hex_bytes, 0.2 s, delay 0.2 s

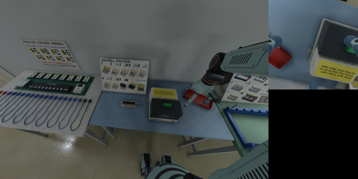R 355 461 301, 0 100 0, -94 0 34, 126, tips 0 -71 147, 61 35 147, -61 35 147. Base. Camera 692, 0 78 63, 100 0 0

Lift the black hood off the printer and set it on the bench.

897895800800808D194D480082B7FF7B47D17FF84C7D17FF800800800
